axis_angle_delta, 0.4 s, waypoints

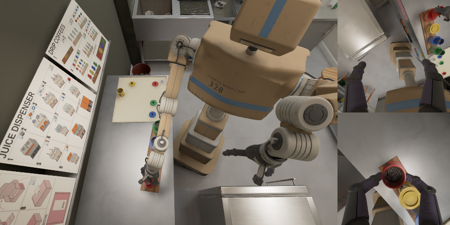R 580 -185 189, 33 -9 -94, -25 -97 0, 46, tips 0 -31 146, 0 31 146. L 384 144 559, 0 0 -100, 0 -100 0, 126, tips 0 75 146, 0 -74 147. Base. Camera 601 -47 1134, -41 -22 -89, -47 88 0

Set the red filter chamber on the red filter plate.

right position: 0.0 0.0 -0.7; rotation: 0.59 -0.73 0.34 0.4; gripper: 3.1; thumb: 0.0 1.0 -0.2; index: 0.0 -1.4 -0.3
left position: 0.0 0.0 0.0
base: 0.0 0.0 0.0
